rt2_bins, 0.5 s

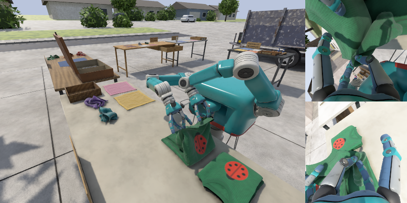R 503 70 198, 5 77 -64, 25 -63 -74, 0, tips 0 -5 124, 75 0 122, 0 8 123, -76 0 122. L 336 85 197, 5 76 -64, 25 -63 -73, 0, tips 0 5 122, 75 0 122, 0 -7 125, -83 0 119. Base. Camera 943 417 640, -53 -70 -49, -80 61 -1

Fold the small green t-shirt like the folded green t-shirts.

0 122 157 128 128 127 143 255 128 128 128 128 128 128 128 128 128 128 128 128 120 146 128 128 128 145 255 128 128 128 128 128 128 128 128 128 128 128 128 129 132 110
